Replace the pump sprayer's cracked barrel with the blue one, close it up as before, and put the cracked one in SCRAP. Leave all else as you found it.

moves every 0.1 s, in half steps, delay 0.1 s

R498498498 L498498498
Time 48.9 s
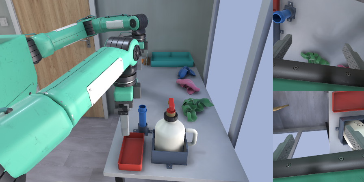C528 R489590369500600500502500600110e447546286 L501591491501600500502500600110e427550547

B502505501
B508517504
B515531508
R502500512 B519540510
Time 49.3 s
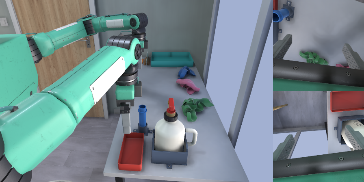C528 R492590375500600501501499600110e451546294 L502590498501600501500499600110e429550555

B519541510
B516533508
B509518505
hold
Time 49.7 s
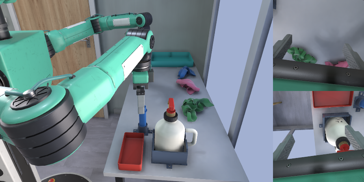C528 R501590396499600499498501600110e460546310 L508592519500600499498501600110e432549570

hold
hold
hold
hold
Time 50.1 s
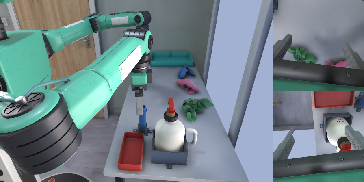C528 R499590392500600501498499600110e460546309 L506590515501600501498499600110e432549570

hold
hold
hold
hold
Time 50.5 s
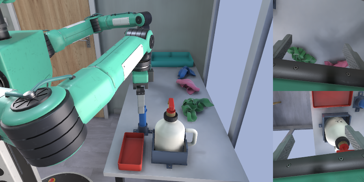C528 R500590394500600500498500600110e460546310 L507591517500600500498500600110e432550570

R500498500500504500460 L498500494500500500460
R512500510500522500460 L495512468500500500460
R527500519500542500460 L492526432500498500465
R543502531500566500470 L491536400
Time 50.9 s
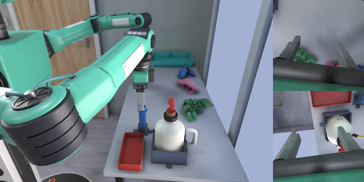C528 R503590396499600500514500599062e462546313 L506594510501600500497500600062e435550568

R555502537500584500500 L489542382500498500500e557504452
R559502540500592498500 L489546374500496500500
R559500540500592498500 L487546374
R557500540500592498500e526490563 L487546374498498500500
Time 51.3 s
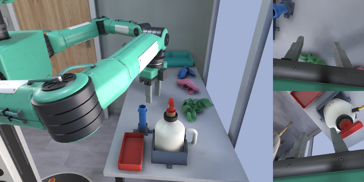C528 R514591403499600500565501576050e467545321 L505603487500600501495499600062e444551560

R557504540500592498500e524490565 L487548376498498500500
R557508540500592498500 L487556380498496500500
R555516539500588498500 L489560386
R543526531500568498500 L492562414500498500500e542528433
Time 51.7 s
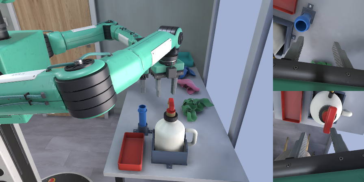C528 R528593413499600500599501511050e473543338 L503616458500600500493500600062e460557541

R527530519500544498500 L493558446e527522453
R510520508500520498500 L495534476e511518480
hold
R496498500
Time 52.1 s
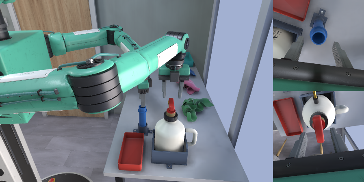C528 R532598416500600500600500490050e474545343 L503624451500600500493500600062e464560535

hold
hold
hold
R498496500
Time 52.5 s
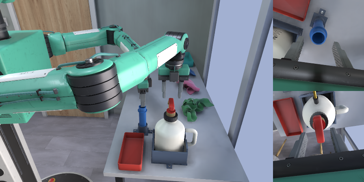C528 R532598416500600500600500491050e474545343 L503624451500600500493500600062e464560535

R496496500
L496496500
hold
hold
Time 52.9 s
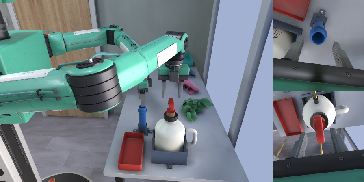C528 R532598416500600500600500491050e474545343 L503624451500600500493500600062e463560535

hold
R498522494502502500500 L500522498
R498546490502504500500 L500542498
R498552490 L500544500
R498540494500502500500 L500532500498500500500
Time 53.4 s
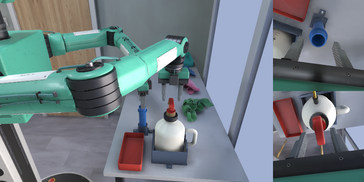C528 R532604415500600500599500489050e474549341 L503630451500600500493500600062e464564535

R498528496 L498524500
R496520498 L496518500500500500500
R496512500 L498510500
hold
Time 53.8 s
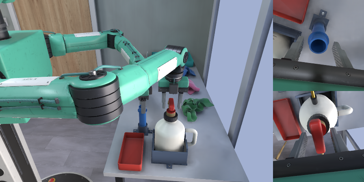C528 R532610414500600500599500489050e474552340 L503635451500600500493500600062e464566535

hold
R498496500500500500460 L498498500500500500461
R498496500500500500460
R498498500500500500471
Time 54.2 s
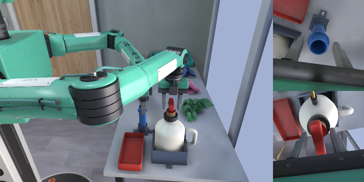C528 R532610414500600500599500489027e474552341 L503635451500600500493500600043e464567535

R498498498
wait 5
L496496498
hold
hold
